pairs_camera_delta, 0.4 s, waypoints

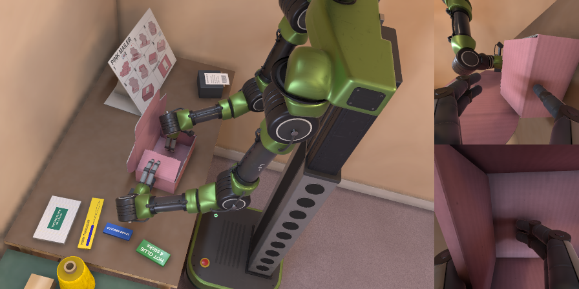R -189 -3 1689, -14 58 80, -23 77 -59, 47, tips 0 -42 145, 12 24 144, -12 22 144. L -235 104 1466, 27 -66 70, -18 68 71, 87, tips 0 54 145, 12 -51 147, -12 -49 146. Base. Camera 1372, 14 -60 -79

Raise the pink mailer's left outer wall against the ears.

R: position x=+0 y=+7 z=+7 rotation rx=+0.0 ry=+0.3 rz=-0.5 grip=+8 thumb thumb_x=+0 thumb_y=+2 thumb_z=+0 index index_x=+0 index_y=+9 index_z=+3 middle middle_x=+0 middle_y=+9 middle_z=+3 | L: position x=-2 y=+10 z=+21 rotation rx=-8.0 ry=-2.6 rz=+0.5 grip=-37 thumb thumb_x=+0 thumb_y=-21 thumb_z=+0 index index_x=+0 index_y=+19 index_z=+0 middle middle_x=+0 middle_y=+19 middle_z=+0 | base forward=+0 left=+0 turn_left=-0.1
